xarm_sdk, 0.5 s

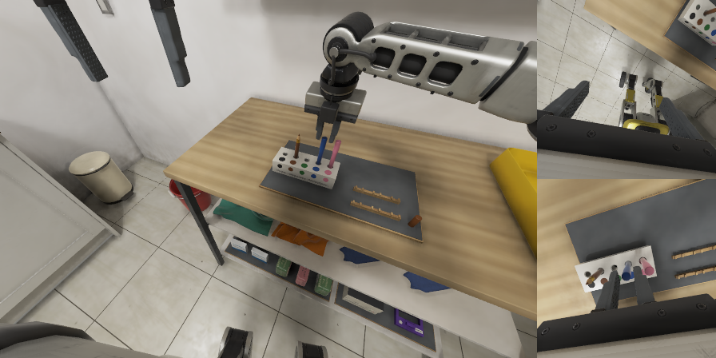R 547 -67 147, 20 -5 -98, -30 -95 -1, 23. L 355 220 339, 0 0 -100, 0 -100 0, 110. Base. Camera 119 13 421, 68 11 -73, 16 -99 0
right.set_servo_cartesian([547.3, -66.6, 147.1, -179.6, -11.8, -17.5])
right.set_gripper_position(174)
left.set_servo_cartesian([354.8, 220.0, 338.7, 179.9, 0.0, 0.1])
left.set_gripper_position(850)
base.move(0.0, 0.0, 0.0)

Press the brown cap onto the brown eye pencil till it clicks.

right.set_servo_cartesian([522.7, -105.3, 199.0, -176.5, -8.6, -37.2])
right.set_gripper_position(275)
left.set_servo_cartesian([354.6, 220.0, 338.7, 179.9, -0.1, 0.1])
base.move(-0.1, -0.1, 0.0)
